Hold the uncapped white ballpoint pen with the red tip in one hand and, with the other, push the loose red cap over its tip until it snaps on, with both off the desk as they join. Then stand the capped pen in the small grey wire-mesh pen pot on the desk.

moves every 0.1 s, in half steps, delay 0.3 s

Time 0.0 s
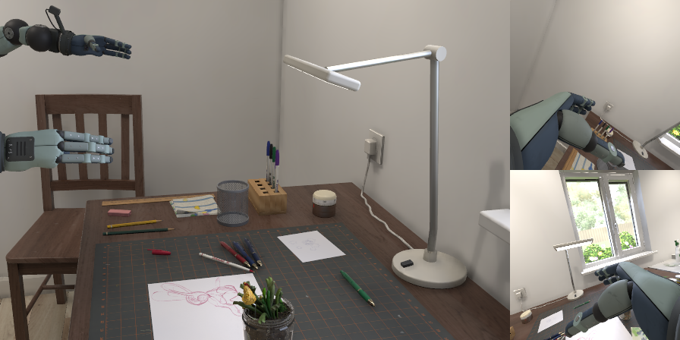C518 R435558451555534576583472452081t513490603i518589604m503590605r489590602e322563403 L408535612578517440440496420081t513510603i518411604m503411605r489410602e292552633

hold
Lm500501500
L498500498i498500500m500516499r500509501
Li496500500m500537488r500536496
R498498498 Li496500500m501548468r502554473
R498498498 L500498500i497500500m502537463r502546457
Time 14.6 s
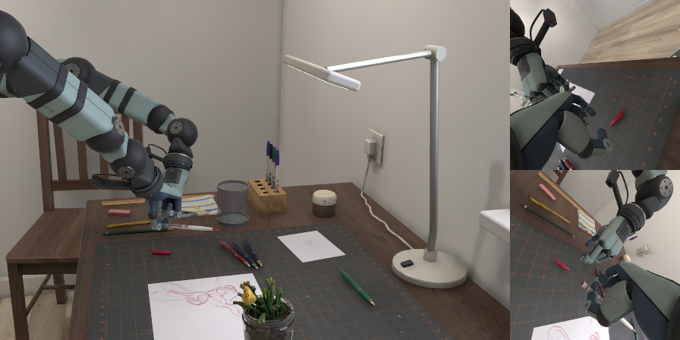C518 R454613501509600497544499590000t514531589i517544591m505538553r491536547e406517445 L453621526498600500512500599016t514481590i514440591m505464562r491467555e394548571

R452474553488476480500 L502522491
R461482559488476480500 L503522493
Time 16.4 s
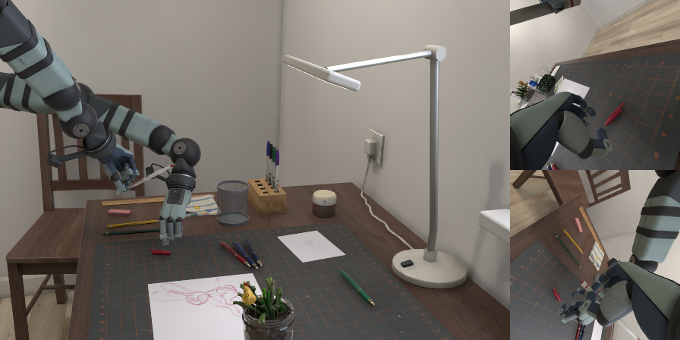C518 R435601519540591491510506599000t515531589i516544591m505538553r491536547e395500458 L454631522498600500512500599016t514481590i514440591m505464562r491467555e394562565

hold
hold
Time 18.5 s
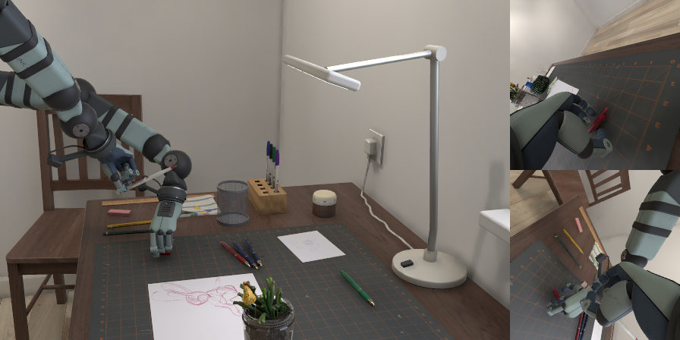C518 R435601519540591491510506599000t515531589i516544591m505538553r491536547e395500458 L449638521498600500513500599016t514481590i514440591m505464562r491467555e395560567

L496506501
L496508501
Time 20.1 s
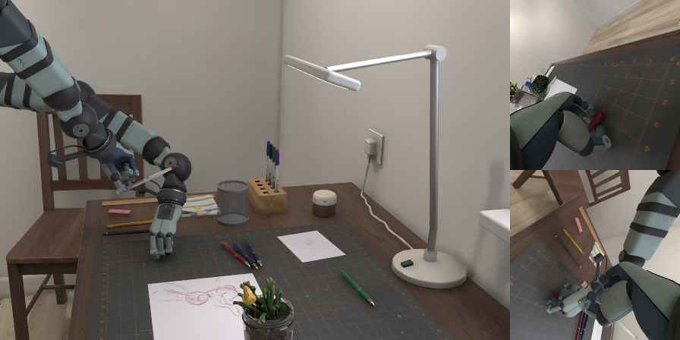C518 R435601519540591491510506599000t515531589i516544591m505538553r491536547e395501458 L449640521499600500513500599009t515476590i515446591m505464562r491467555e395561567

L496498503t500497500i501505500
Lt500497500i501505500
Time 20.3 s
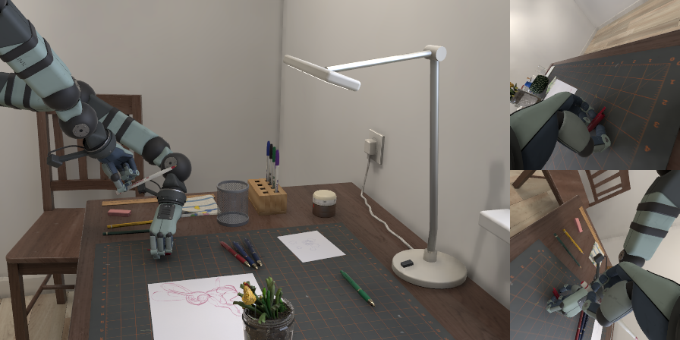C518 R435601519540591491510506599000t515531590i516544591m505538553r491536547e395501458 L449640521499600500513500599007t514475590i515448591m505464562r491467555e395561567

Lt500497500i501505500
Lt500498498i500503498
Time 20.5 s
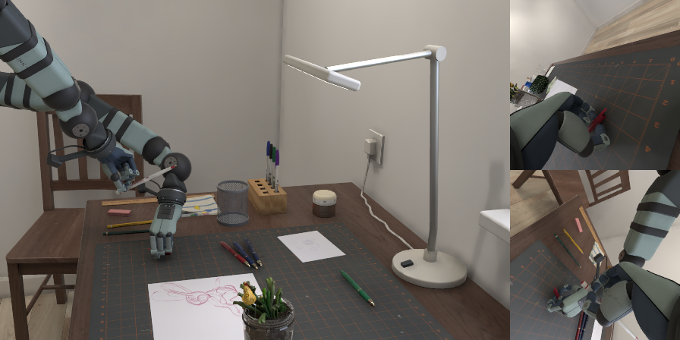C518 R435600519540591491510506599000t515531590i516544591m505538553r491536547e395501458 L449640521499600500513500599004t515474590i515450592m505464562r491467555e395561567

Lt501493496i501506496m500500498r500499498
Lt502489493i502510492m500500497r500500497
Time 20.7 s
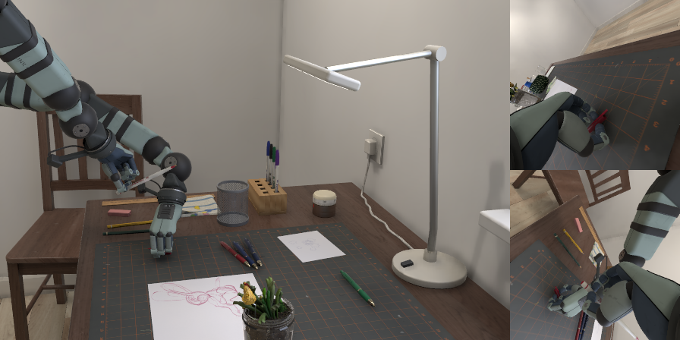C518 R435601519540591491510506599000t515530590i516544591m505538553r491536547e395501458 L449640522498600500513500599002t515473591i516452592m505464562r491467555e395561567

hold
Lt501488495i502511494m500500497r500500498
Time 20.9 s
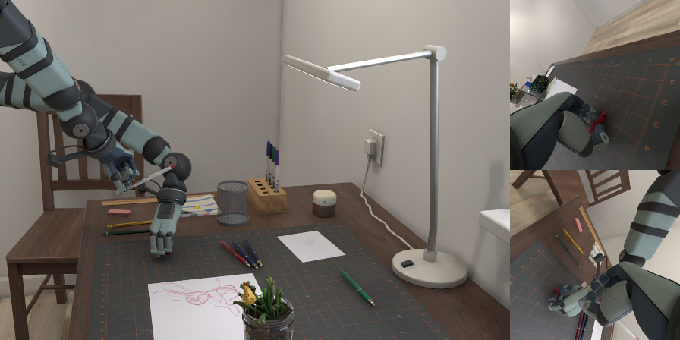C518 R435601519540591491510506599000t515530590i516544591m505538553r491536547e395501458 L449639522498600500513500599002t514473591i516453592m505464562r491467555e395561567

Lm500500497r500500498
Lr500500498
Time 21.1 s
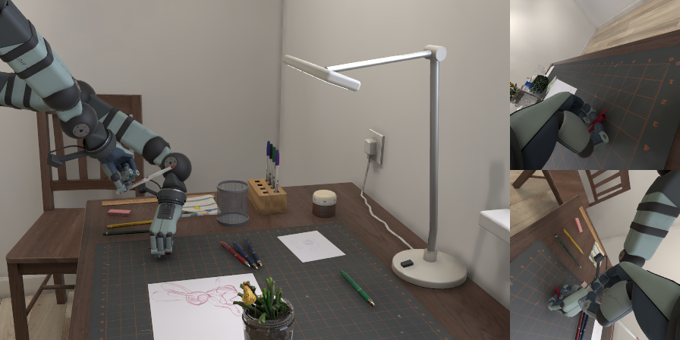C518 R435601519540591491510506599000t515530590i516544591m505538553r491536547e395501458 L449640522498600500513500599000t515471589i516454590m505464560r491466553e395561567

Lt502489495m500500497r500500498
hold
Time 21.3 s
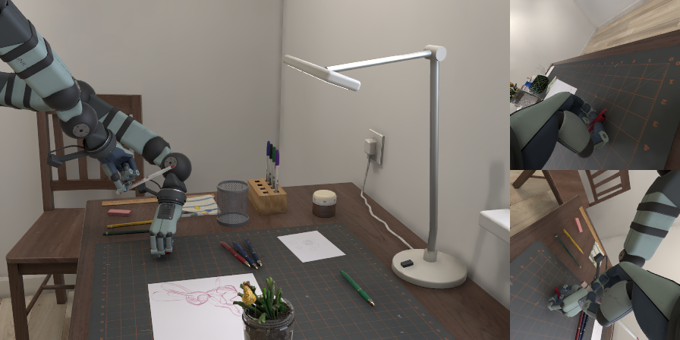C518 R435601519540591491510506599000t515530590i516544591m505538553r491536547e395501458 L449640522499600500513500599000t515471589i516454591m505463559r491466552e395561567

Li502512493m500500498r500499498
Lm500500498r500499498
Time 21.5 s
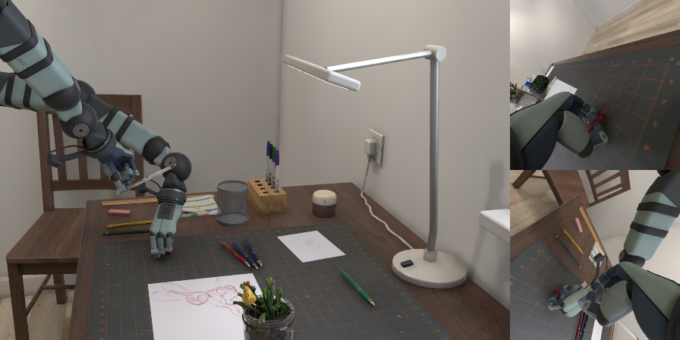C518 R435601519540591491510506599000t515530590i516544591m505538553r491536547e395500458 L449640522499600500513500599000t514471589i516454591m505463557r491466551e395561567

hold
hold
